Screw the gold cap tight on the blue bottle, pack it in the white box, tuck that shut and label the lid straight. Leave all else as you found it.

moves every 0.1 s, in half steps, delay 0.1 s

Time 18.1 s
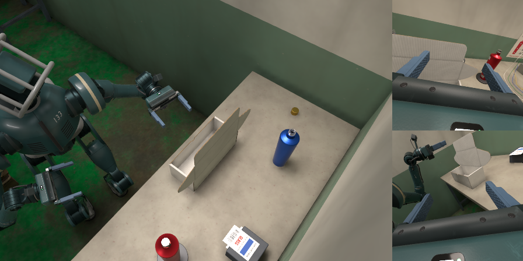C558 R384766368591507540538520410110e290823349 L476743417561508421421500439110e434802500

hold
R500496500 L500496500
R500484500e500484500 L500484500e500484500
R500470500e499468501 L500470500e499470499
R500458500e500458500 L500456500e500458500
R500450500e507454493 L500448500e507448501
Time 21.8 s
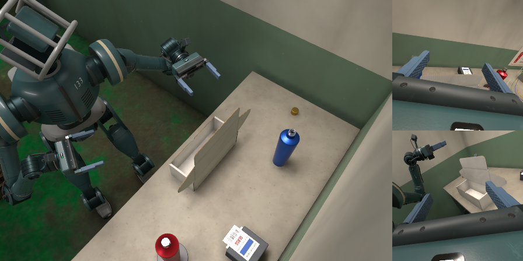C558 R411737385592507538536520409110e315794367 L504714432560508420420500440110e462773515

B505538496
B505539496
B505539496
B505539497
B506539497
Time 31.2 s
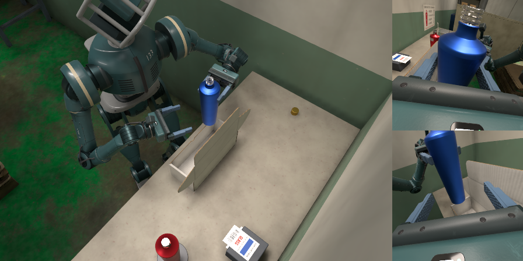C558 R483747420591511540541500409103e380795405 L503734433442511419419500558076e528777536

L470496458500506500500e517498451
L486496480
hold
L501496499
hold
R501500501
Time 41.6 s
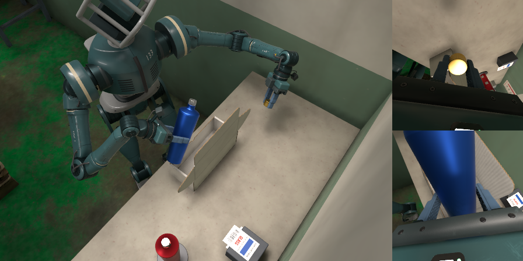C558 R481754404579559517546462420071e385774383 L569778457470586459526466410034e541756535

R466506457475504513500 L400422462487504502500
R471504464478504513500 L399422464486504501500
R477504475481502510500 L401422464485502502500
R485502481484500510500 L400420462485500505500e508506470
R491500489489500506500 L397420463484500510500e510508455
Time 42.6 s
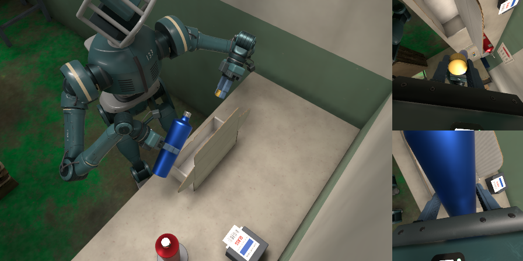C558 R471757392568573496551448431071e379766377 L515736437457569442530450419034e545755519

R499496499 L413450466508508521500
L431478463515508519500
L452502463518506513500
L468514469519506506500
L483514483514504502500
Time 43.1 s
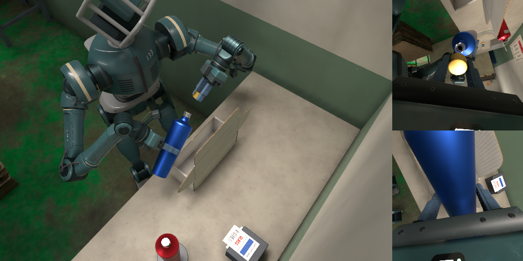C558 R471757392568573496551448431071e379766377 L493727427442566453532465412034e545749497

hold
L500500500
hold
L500500500
hold
R499496501 L501500501
R499494501
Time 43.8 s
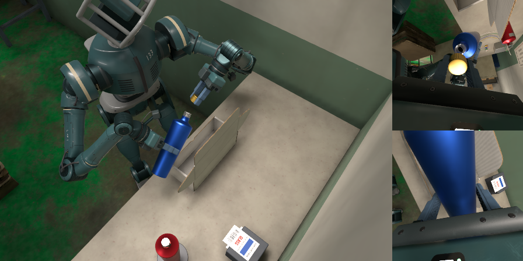C558 R471757392568573496551448431071e379766377 L491728425441568456532470410034e545749493

L501500501
R499496501
hold
hold
L499500501 B499499503
B494498515
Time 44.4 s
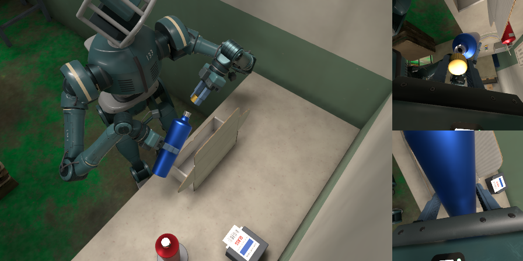C558 R471756392568573496551448431071e379765377 L492728425441568456532470410034e545749493

B486495532
B479493548
B476491558
B475491559
B478491553
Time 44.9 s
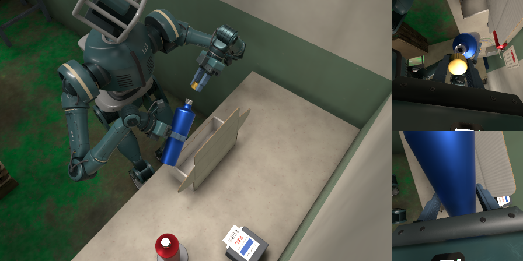C558 R477756407568573507561448440071e387765377 L492728443448568448545469416034e536749514

B483494540
B491497523
hold
hold
hold
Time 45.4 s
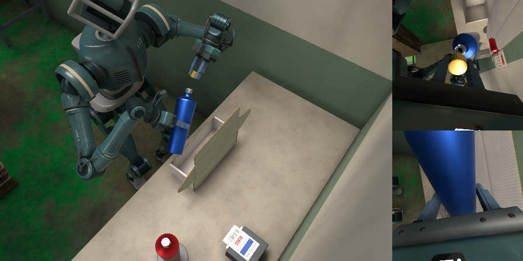C558 R479756417567573514567448447071e395765379 L491728454454568443554469421034e525749533

hold
hold
hold
R500500500
L497504497
L497506495
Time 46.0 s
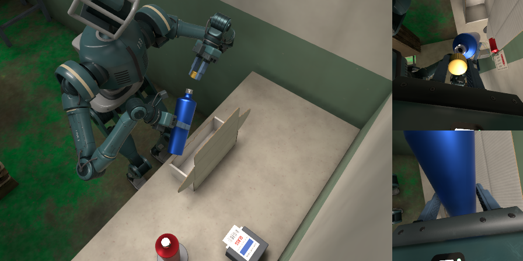C558 R479756416567573514567448447071e395766379 L491728454454568443553470421034e525749533

L497508492
L497508492
L497508495
L497508495
L497508492499500501500
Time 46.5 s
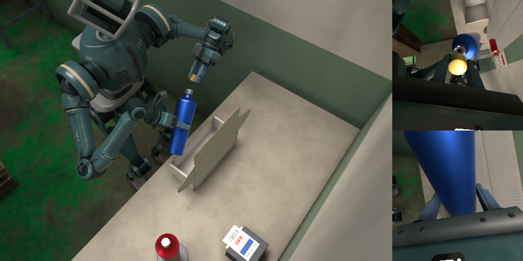C558 R479757416567573514567448447071e394766379 L490730452454568443553470421034e525750532

L497508492
L497508495
L497506495
L497506492
L497508492
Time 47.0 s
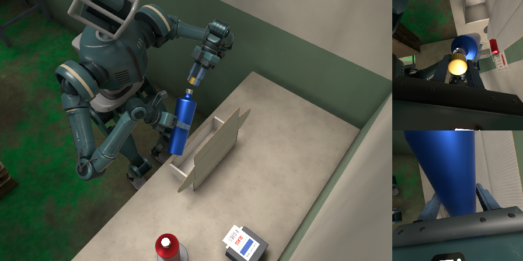C558 R480757416567573514567448447071e394766379 L489733450453567442553470421034e524751531

L498508493
L497508495
L497506492
L497506492
L497506492
